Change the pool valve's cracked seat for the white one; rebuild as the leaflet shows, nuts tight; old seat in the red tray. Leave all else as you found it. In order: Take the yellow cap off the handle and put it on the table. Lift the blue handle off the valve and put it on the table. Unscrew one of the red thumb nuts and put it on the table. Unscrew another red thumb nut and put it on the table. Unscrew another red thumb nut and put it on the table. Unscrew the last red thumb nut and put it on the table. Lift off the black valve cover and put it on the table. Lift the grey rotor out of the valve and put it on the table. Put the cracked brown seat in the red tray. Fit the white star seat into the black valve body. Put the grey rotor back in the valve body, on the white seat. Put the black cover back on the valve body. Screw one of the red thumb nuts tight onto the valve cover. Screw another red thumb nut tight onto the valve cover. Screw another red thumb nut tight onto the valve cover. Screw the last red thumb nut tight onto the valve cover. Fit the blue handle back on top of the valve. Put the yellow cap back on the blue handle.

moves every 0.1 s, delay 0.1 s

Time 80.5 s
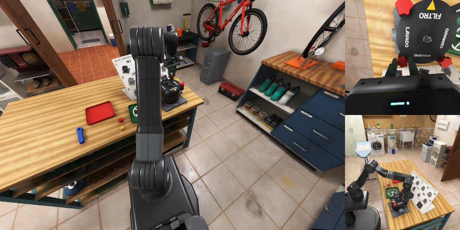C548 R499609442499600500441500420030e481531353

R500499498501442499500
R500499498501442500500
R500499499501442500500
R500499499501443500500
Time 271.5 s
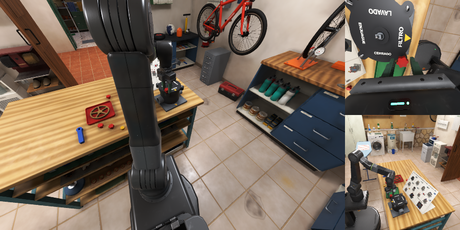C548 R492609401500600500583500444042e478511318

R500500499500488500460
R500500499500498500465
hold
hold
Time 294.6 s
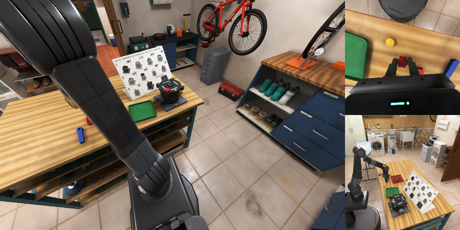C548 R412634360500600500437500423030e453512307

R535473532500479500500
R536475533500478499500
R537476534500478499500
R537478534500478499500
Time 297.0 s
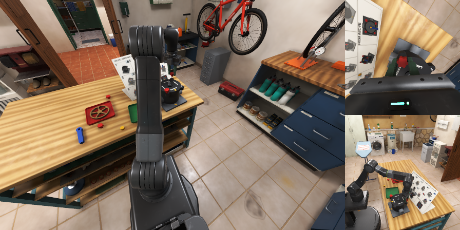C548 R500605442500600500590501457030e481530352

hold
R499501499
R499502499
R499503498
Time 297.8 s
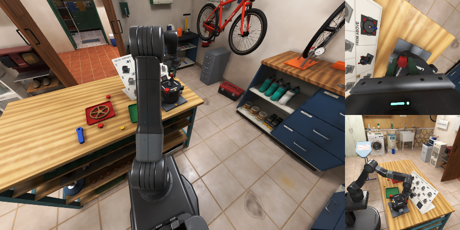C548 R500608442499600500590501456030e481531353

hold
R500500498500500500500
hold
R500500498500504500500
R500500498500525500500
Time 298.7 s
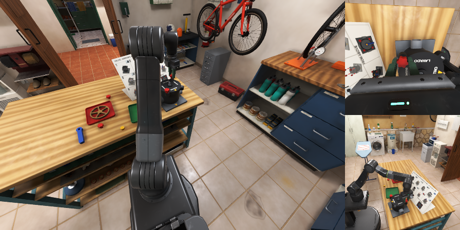C548 R500608442500600501542501409030e481531353

R500501499500560500500
R500501498500560500500
R500501498500559501500
R500501499500559501500
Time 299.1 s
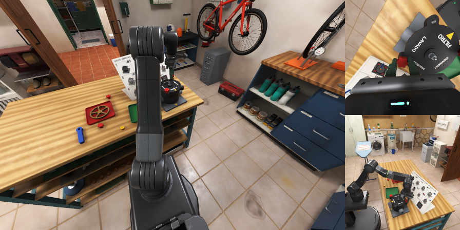C548 R500608442500600500456500410030e481531353

R500501499500560500500
R500501499500560500500
R500501499500560501500
R500501499500560501500
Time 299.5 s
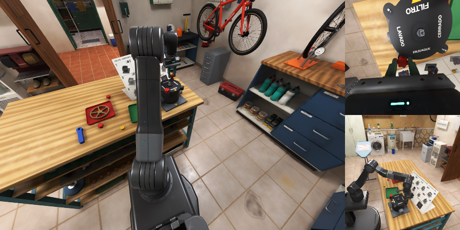C548 R500608442500600500403500478030e481531353

R500501499500559500500
R500501499500559501500
R500501499500560501500
R500501499500560500500
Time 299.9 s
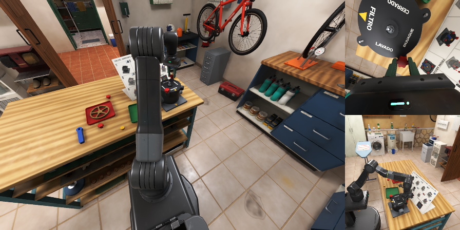C548 R500609442500600500429500570030e481531354

R500501499500560500500
R500501499501560500500
R500501499501559500500
R500501499500559500500
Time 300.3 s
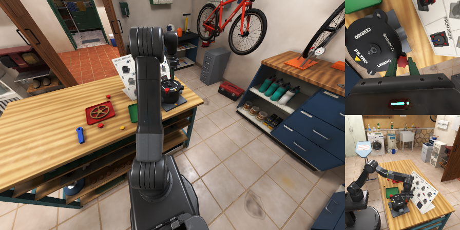C548 R500609442500600500498500600030e481531353

R500501499500560500500
R500501498501560500500
R500501498501555500512
R500501498500535500500
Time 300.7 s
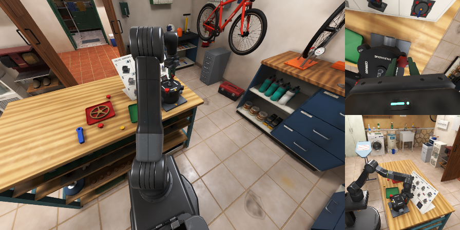C548 R499609442500600500576500565030e481531353

R500501499500513500500
hold
hold
R500498498
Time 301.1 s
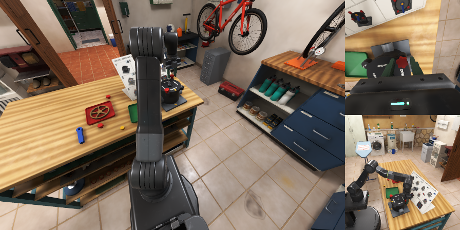C548 R500609442500600500588500548042e481531353

hold
hold
hold
R499499499500476500500
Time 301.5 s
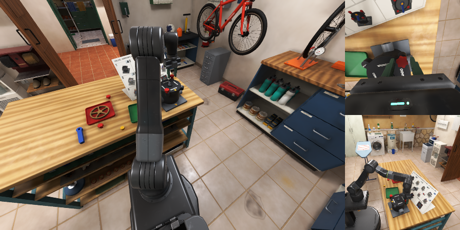C548 R500609442500600500588500548042e481531353

R499499499500452500500
R499499499501443500500
R500499499501442500500
R500499499500442500500
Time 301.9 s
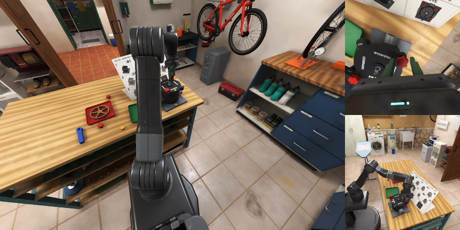C548 R500609442500600500528500596042e481531353

R499499499500443500500
R499499499500443500500
R499499498500442499500
R500499499500442499500
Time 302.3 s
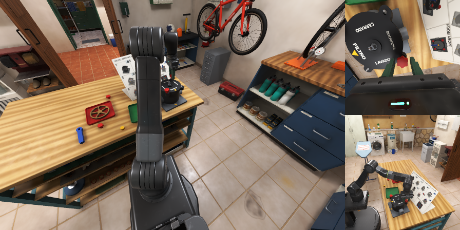C548 R500609442500600500444500583042e481531353

R499499499500442500500
R500499499500442500500
R500499499500442500500
R499499499500443500500
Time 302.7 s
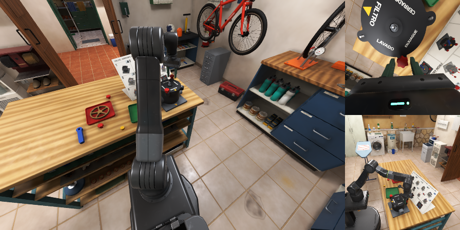C548 R500609442500600500401500510042e481531353

R499499498500443500500
R499499498500442500500
R500498499500442500500
R500499499501442500500
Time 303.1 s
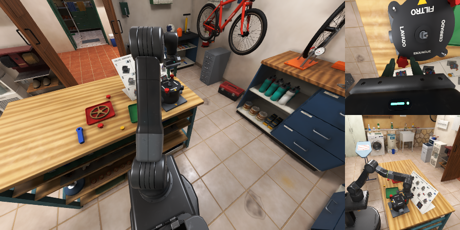C548 R500609442500600500436500423042e481531353

R499499499501442500500
R499499499500442500500
R499499499500443499500
R500499499500443499500
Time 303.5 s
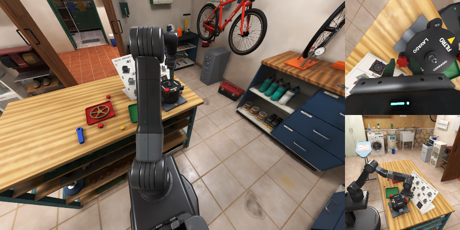C548 R499609442500600500506500400042e481531353

R499498498500442500500
R499499498500442500500
R500499499501446500460
R500499499501466500460
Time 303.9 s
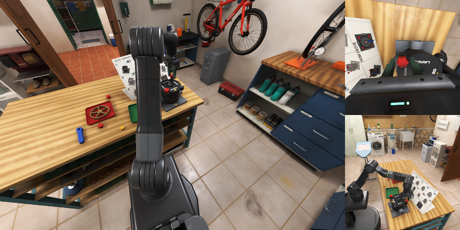C548 R499609442500600500579500439042e481531353

R499499499500488500460
R499499499500499500465
hold
hold
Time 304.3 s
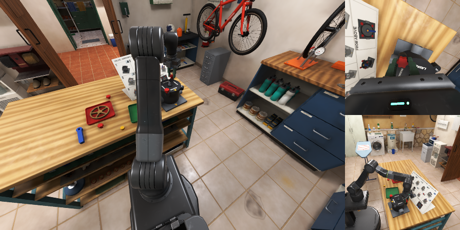C548 R499609442500600500585500448030e481531353

hold
hold
R499499499500524500500
R499499499500548500500
R499499499500557500500
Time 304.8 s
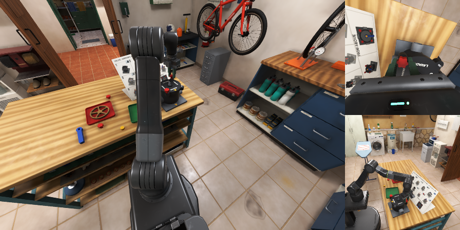C548 R499609442500600500553500415030e481531353

R499499499500558500500
R499499499500558500500
R499499499500558500500
R499499499500558500500
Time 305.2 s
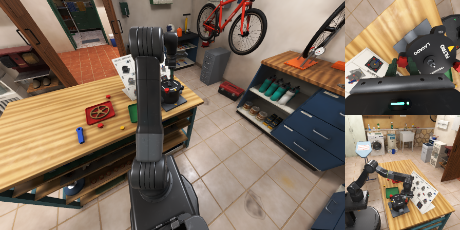C548 R499609442500600500469500405030e481531353

R499499499500558500500
R499499499500558500500
R499499499501557500500
R499499499501557500500
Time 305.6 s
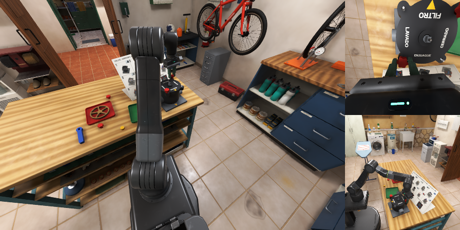C548 R499609442500600500412500452030e481531353

R499499499500558501500
R499499499500558500500
R499499499501558500500
R499499499501558500500
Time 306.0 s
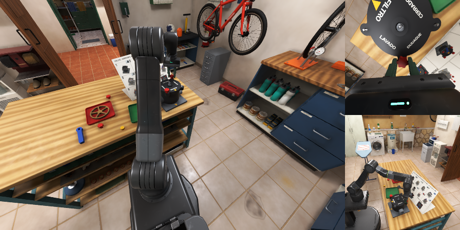C548 R499609442500600500412500547030e481531353

R499499499500558500500
R499499499500558500500
R500499499501558500500
R500499499501558500500
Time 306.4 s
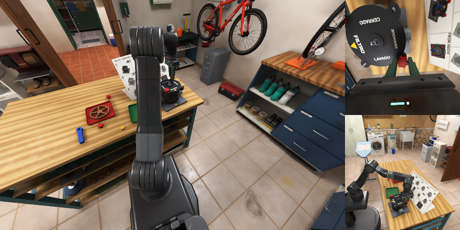C548 R499609442500600500469500595030e481531353

R500499499500558500500
R500499499500557500500
R499499499500557500500
R499499499500558500500
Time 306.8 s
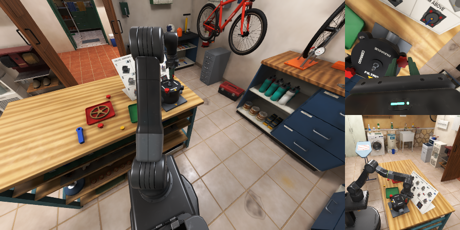C548 R499609442500600500552500585030e481531353

R499499499500554500512
R500499499500534500500
hold
hold
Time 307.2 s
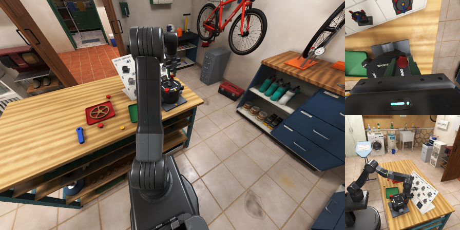C548 R499609442500600500588500548042e481531353

R499500499500500500500
hold
R499499498
hold
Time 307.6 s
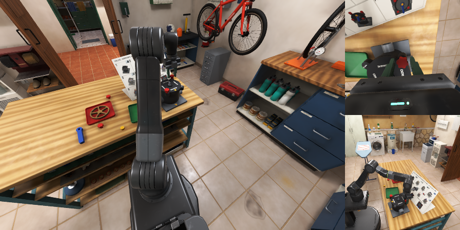C548 R499609442500600500588500548042e481531353

hold
R500499499501476500500
R500499499501451500500
R500499499500443500500
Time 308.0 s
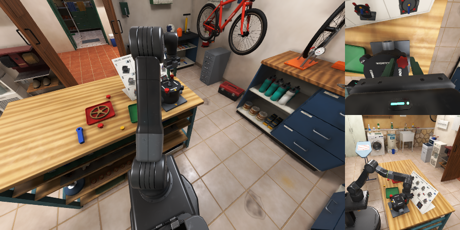C548 R499609442500600500557500582042e481531353

R499499499500443499500
R499499499500442500500
R499498498500442500500
R500499499500442500500
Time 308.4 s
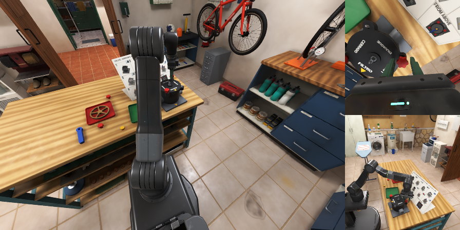C548 R499609442500600500474500597042e481531353

R500499499500442500500
R500499499500442500500
R499499498500443500500
R499499498500443500500
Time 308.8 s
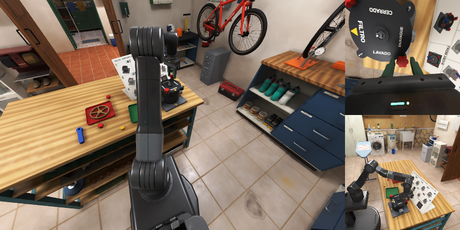C548 R499609442500600500414500552042e481531353

R499499499501442500500
R500499499501442500500
R500499499500442499500
R500499499500442499500
